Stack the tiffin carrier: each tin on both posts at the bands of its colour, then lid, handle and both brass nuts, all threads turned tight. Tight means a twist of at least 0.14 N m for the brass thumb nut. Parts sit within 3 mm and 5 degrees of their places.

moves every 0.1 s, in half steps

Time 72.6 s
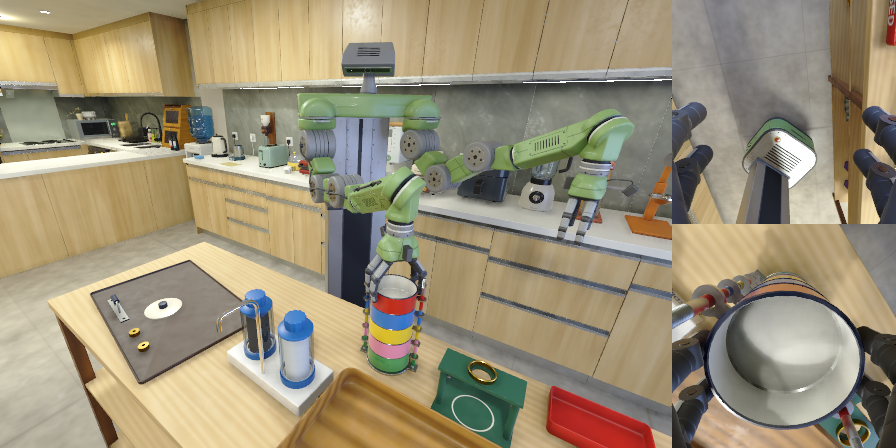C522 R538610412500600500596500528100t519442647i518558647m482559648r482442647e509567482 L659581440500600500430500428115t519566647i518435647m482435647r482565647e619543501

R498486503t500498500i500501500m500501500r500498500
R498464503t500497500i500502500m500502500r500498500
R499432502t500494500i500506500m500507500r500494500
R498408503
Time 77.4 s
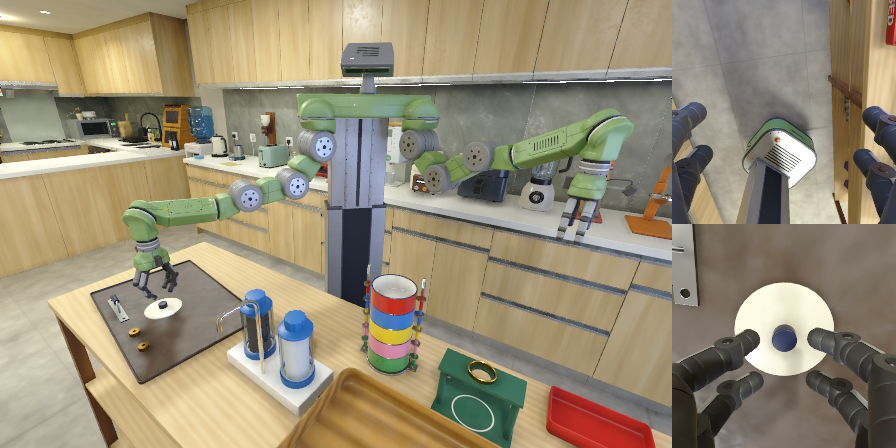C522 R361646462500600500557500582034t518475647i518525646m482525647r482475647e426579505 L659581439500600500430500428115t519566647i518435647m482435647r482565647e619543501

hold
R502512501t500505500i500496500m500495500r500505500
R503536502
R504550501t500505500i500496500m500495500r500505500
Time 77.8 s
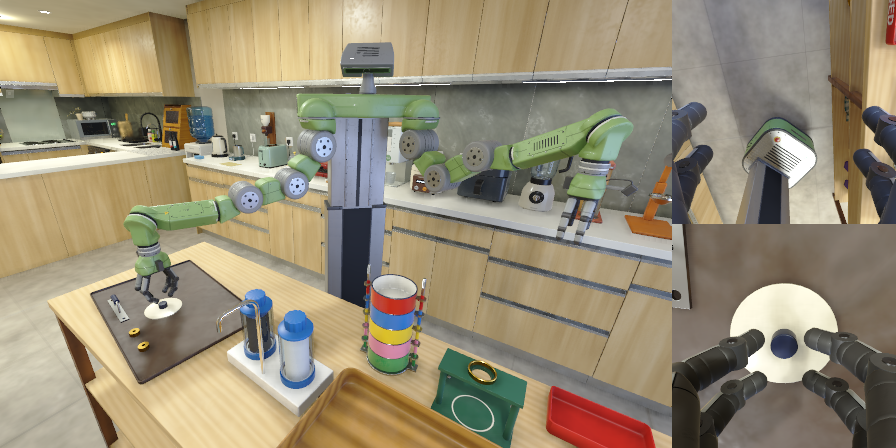C522 R362651462500600500557499582027t518479647i518522646m482521647r482479647e426580505 L659581440500600500430500428115t519566647i518435647m482435647r482565647e619543501

R503550502r500502500
R502536501t500506498i500492498m500492498r500508498
Rt500501500i500499500m500499500r500501500
R500500503t500499500i500499500
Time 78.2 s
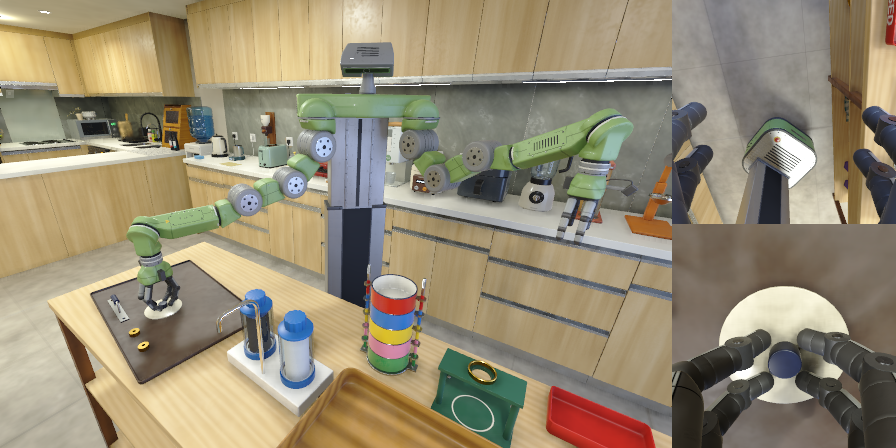C522 R362658462500600500558500582019t518483646i518518646m482517646r482483646e425582504 L658581439500600500430500428115t519566647i518435647m482435647r482565647e619543501

Ri500502501r500497501
hold
hold
hold
R504496501
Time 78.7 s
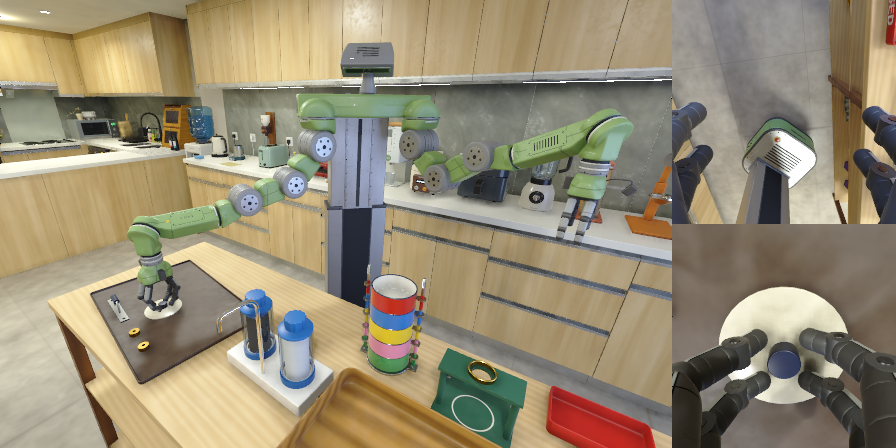C522 R362658462500600500558500582022t518481646i518519646m482519647r482481647e425582504 L659581440500600500430500428115t519566647i518435647m482435647r482565647e619543501

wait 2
R503498502
hold
Rt500501500i500499500m500498500r500502500
Rt500505500i500496500m500495500r500505500
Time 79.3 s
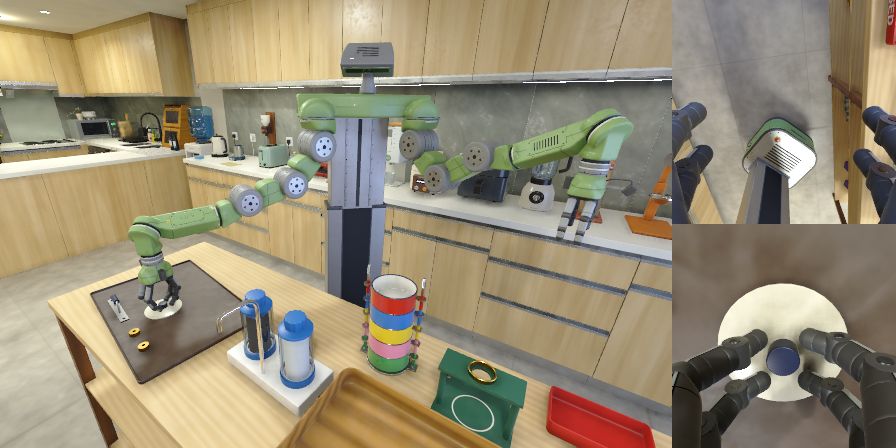C522 R362657462500600500557500582022t518481646i518519646m482518647r482482647e426583504 L659581440500600500430500428115t519566647i518435647m482435647r482565647e619543501

R500500503
Rt500505500i500496500m500495500r500505500
Rt500505500i500495500m500495500r500505500
Rt500504500m500495500r500505500
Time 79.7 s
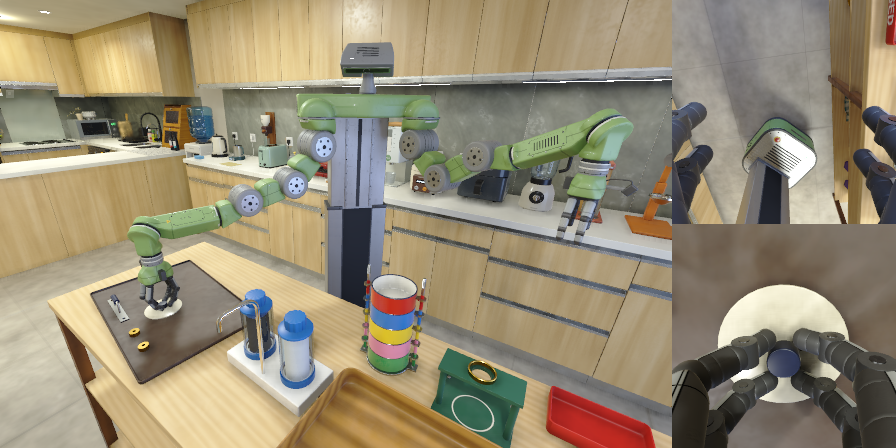C522 R362658462500600500557500582010t518488646i518514646m482512647r482488647e426582504 L659581440500600500430500428115t519566647i518435647m482435647r482565647e619543501

Rt500504500i500495500m500495500r500505500
Rt500505500i500495500m500495500r500505500
Ri500495500m500495500r500505500
Rt500505500i500495500m500495500r500505500
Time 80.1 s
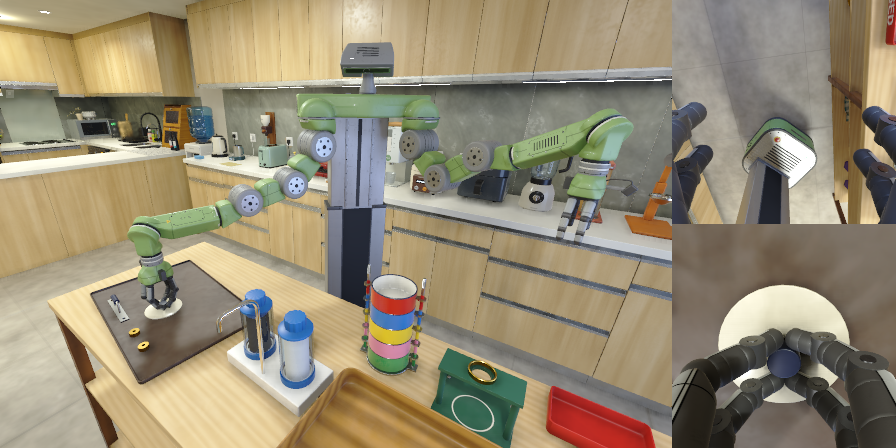C522 R362658462500600500557500582000t519493647i518509647m482507647r482493647e426582504 L659581440500600500430500428115t519566647i518435647m482435647r482565647e619543501

Ri500495500
R503498502t500505498i500493497m500492496r500508496
R503498502t500511495i500485493m500484492r500516492
R502482501t500515492i500479489m500477488r500523488
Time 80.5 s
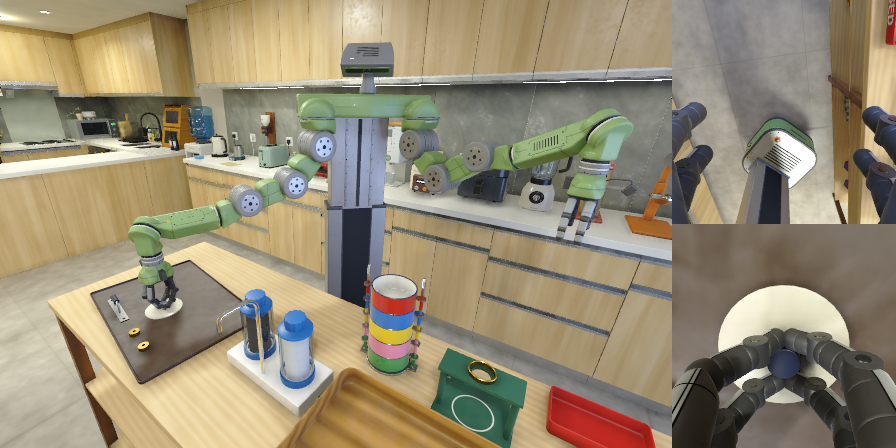C522 R362658462500600500558500582000t519495647i518506647m482506647r482494647e426583504 L659581440500600500430500428115t519566647i518435647m482435647r482565647e619543501

R502460501
R505428496t500510495i500485493m500483492r500517492
R513400489500504500500
R527382475500508500500t499511494i500483491m500481490r500518490
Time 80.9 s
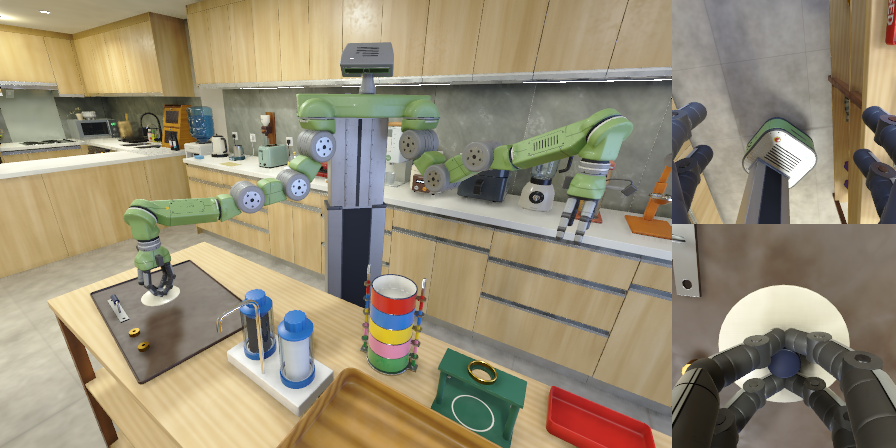C522 R364641460500600500559500581000t519495646i518506647m482505647r482495647e427580504 L658581440500600500430500428115t519566647i518435647m482435647r482565647e619543501

R542378461500510500500t499513493i500481490m500479489r500520489
R555382446500510500500i500480489m500479488r500521488
R567390437501510498500
R576400434501510498500
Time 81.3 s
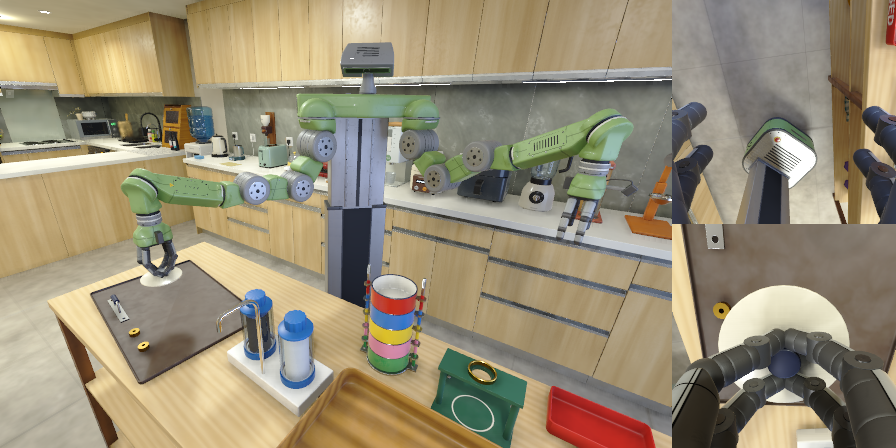C522 R376618448499600500565501576000t519496646i518506646m482505647r482495647e433571500 L659581439500600500430500428115t519566647i518435647m482435647r482565647e619543501

R583406431501512498500r500521489
R591414430500512497500
R597422429500512497500
R601430430500514500500
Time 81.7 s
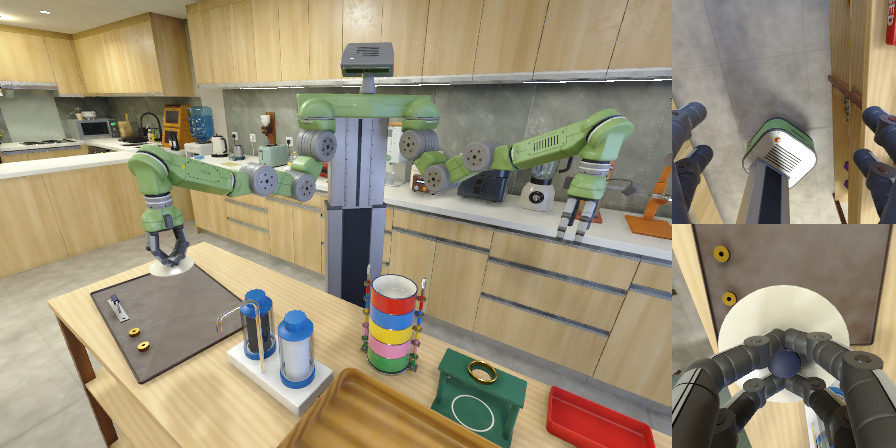C522 R395601433500600500571500570000t519496646i518506646m482505647r482495647e441561492 L659581440500600500430500428115t519566647i518435647m482435647r482565647e619543501

R606434430500514500500
R610440436500514500500
R613446438500514497500
R617452443500514497500
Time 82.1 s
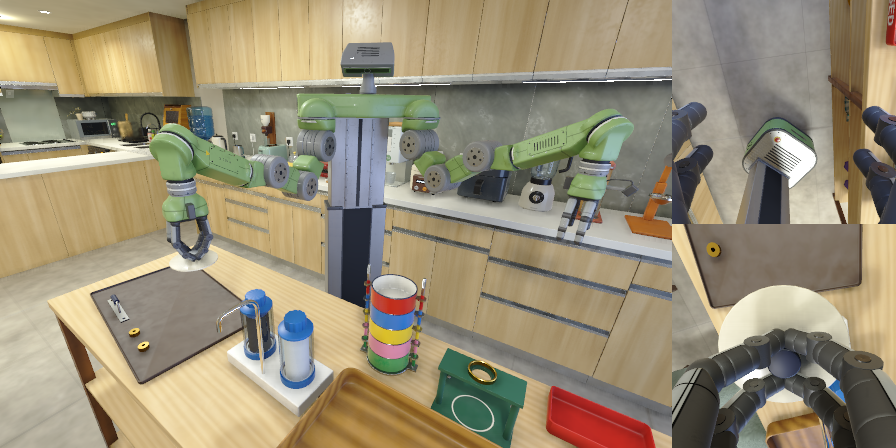C522 R418589419500600500578500562000t519496646i518506646m482505647r482495647e451553484 L659581439500600500430500428115t519566647i518435647m482435647r482565647e619543501

R621456446500514500500
R625460452500514500500
R626466457498514499500
R630472462498512499500
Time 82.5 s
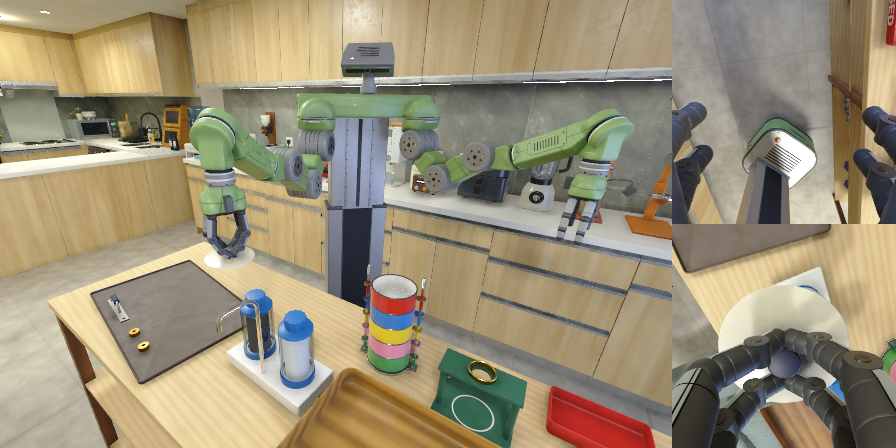C522 R445582408499600500585501553000t519496646i518506646m482505647r482495647e463547478 L659581439500600500430500428115t519566647i518435647m482435647r482565647e619543501

R631478468500512500500
R633482475501514498500
R636486481500514497500
R637490490498512499500
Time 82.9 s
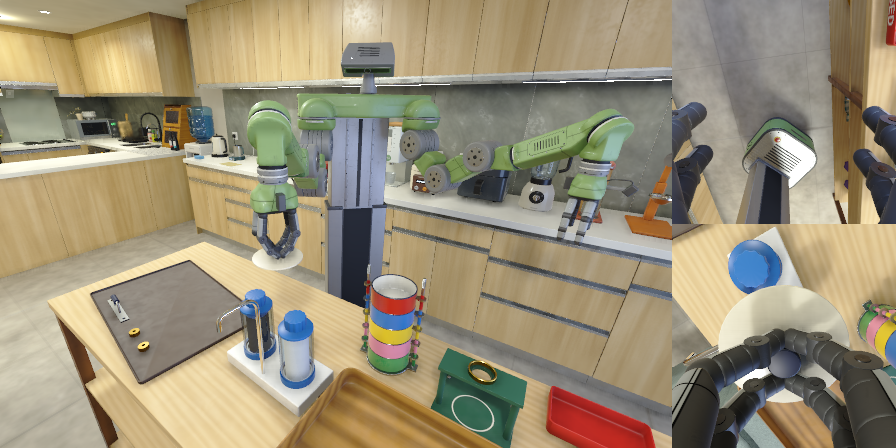C522 R474579402500600500589500545000t519496646i518506646m482505647r482495647e477544475 L659581439500600500430500428115t519566647i518435647m482435647r482565647e619543501

R638496495498512499500
R637500504498512499500
R637506511500512497500
R635510520501510498500
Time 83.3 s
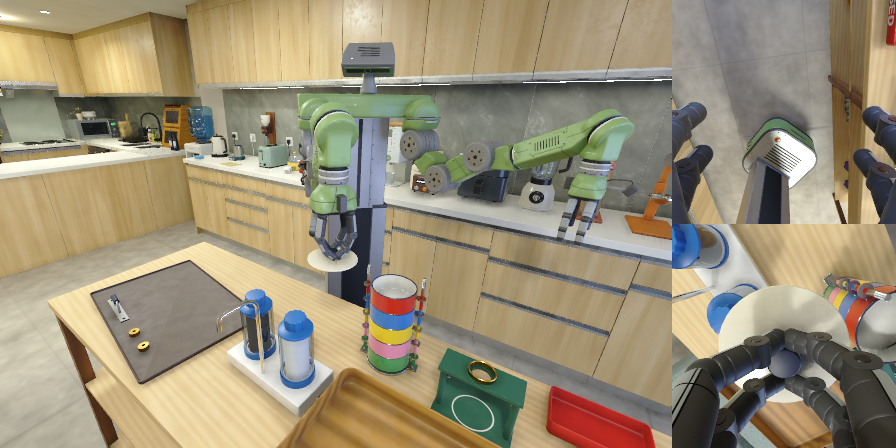C522 R504579403500600500593500537000t519496646i518506646m482505647r482495647e492544474 L659581440500600500430500428115t519566647i518435647m482435647r482565647e619543501

R632514528500510500500
R626518533498510499500
R621520537500508497500
R598516535501506498500
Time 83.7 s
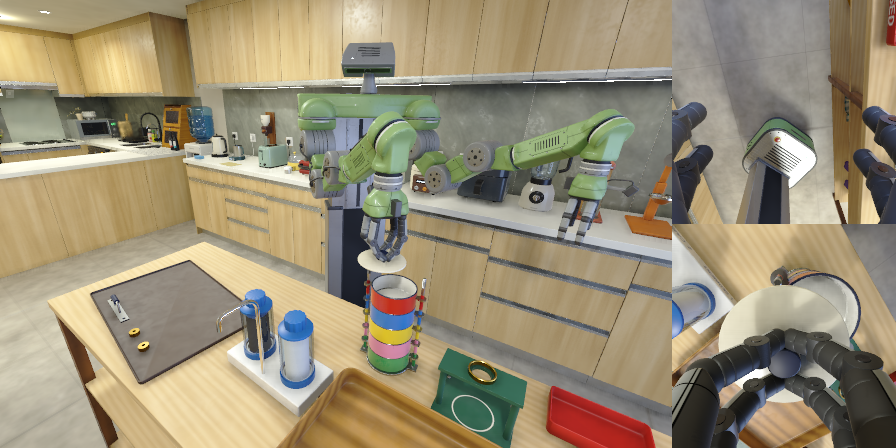C522 R531583409500600500595501531000t519496646i518506646m482505647r482495647e506548477 L659581440500600500430500428115t519566647i518435647m482435647r482565647e619543501

R572514529501504498500
R538508519
R511502508
hold
